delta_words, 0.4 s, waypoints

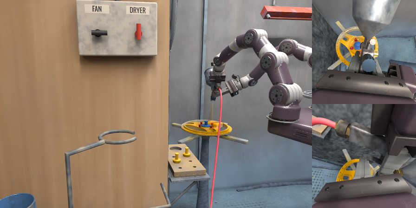R 395 228 1524, -90 42 10, -23 -66 71, 0. L 390 193 1569, 4 83 56, 100 -2 -4, 27. Base. Camera 473, 0 19 98, 100 0 0

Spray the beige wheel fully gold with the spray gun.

R left 43 up 6 near 1 ccw 2 tipleft 3 open 1 L left 39 down 1 away 2 tipaway 1 ccw 2 tipleft 2 close 27 B500500500
